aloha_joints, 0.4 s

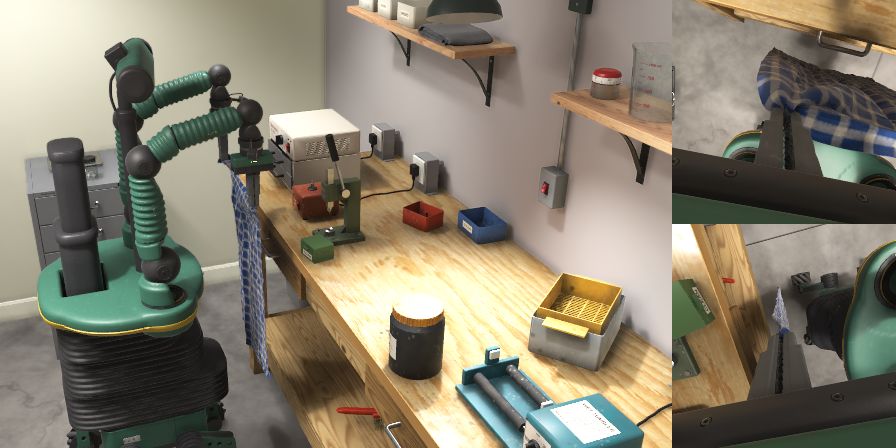R joints -2 -10 -4 86 0 104 87, 335 -213 1084, 0 0 -100, -100 0 0, 3. L joints -4 -8 3 82 1 106 7, 337 162 1094, -1 0 -100, 0 -100 0, 5. Torso joints 424. Base. Camera -171 -2192 1964, 32 85 -42, 93 -36 0
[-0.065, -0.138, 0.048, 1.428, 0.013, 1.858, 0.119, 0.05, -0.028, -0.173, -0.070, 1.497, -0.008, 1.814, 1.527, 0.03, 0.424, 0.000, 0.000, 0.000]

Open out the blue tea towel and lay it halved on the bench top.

[-0.074, -0.142, 0.038, 1.444, 0.009, 1.848, 0.118, 0.03, -0.034, -0.178, -0.072, 1.517, -0.012, 1.799, 1.530, 0.05, 0.467, 0.000, 0.000, 0.000]
